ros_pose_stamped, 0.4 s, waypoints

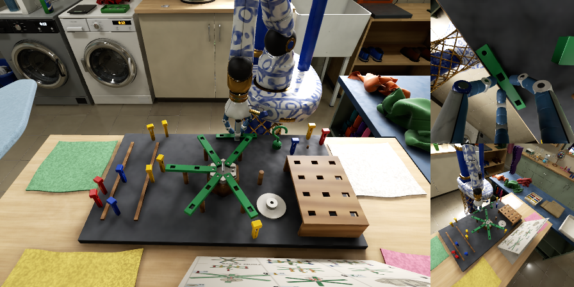R 297 -157 33, 0 0 -100, 50 -87 0, 23, tips 0 -19 146, 20 11 146, -15 7 146. Base. Camera 965 -214 614, -73 -2 -69, -2 100 -1
pose: {position: {x: 0.2969, y: -0.1572, z: 0.0328}, orientation: {x: -0.966, y: -0.259, z: 0.001, w: 0.001}}
gripper: {position: 0.0229}
thumb: {thumb_x: 0.0000, thumb_y: -0.0194, thumb_z: 0.1456}
index: {index_x: 0.0200, index_y: 0.0111, index_z: 0.1464}
middle: {middle_x: -0.0146, middle_y: 0.0066, middle_z: 0.1456}
base: {forward: 0.0000, left: 0.0000, turn_left: 0.000}

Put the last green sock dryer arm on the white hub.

pose: {position: {x: 0.3112, y: -0.1561, z: 0.0944}, orientation: {x: -0.937, y: -0.349, z: 0.000, w: 0.000}}
gripper: {position: 0.0078}
thumb: {thumb_x: 0.0000, thumb_y: -0.0169, thumb_z: 0.1447}
index: {index_x: 0.0138, index_y: 0.0077, index_z: 0.1438}
middle: {middle_x: -0.0110, middle_y: 0.0064, middle_z: 0.1435}
base: {forward: 0.0000, left: 0.0001, turn_left: 0.000}
